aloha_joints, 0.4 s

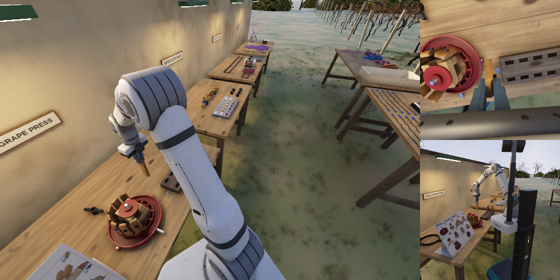R joints -15 29 100 -1 51 -17, 583 142 281, 1 -1 -100, 53 -85 1, 11. Torso joints 605. Base. Camera -4 108 844, 64 -38 -67, -50 -86 0
[-0.268, 0.509, 1.737, -0.010, 0.888, -0.289, 0.10, 0.605, 0.000, 0.000, 0.000]

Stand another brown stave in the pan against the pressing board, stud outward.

[-0.416, 0.459, 1.753, -0.003, 0.924, -0.637, 0.00, 0.605, 0.000, 0.000, -0.001]
